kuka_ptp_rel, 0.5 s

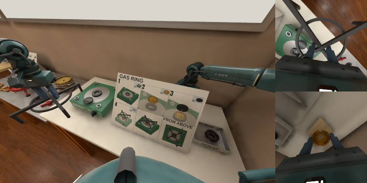R joints 98 53 -110 87 -85 76 -88, 510 -328 83, 1 0 -100, 86 51 1, 58. L joints 124 63 -122 96 -75 88 -148, 461 368 205, 1 -1 -100, -6 100 -1, 36. Torso joints 412. Base. Head -5 40. Camera 115 -7 499, 76 -7 -64, -9 -100 0

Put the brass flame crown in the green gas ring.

R: PTP_REL {A1 10.15, A2 -6.12, A3 4.44, A4 0.35, A5 6.71, A6 11.58, A7 1.37}
R: GRIP(48.1)
L: GRIP(0.9)
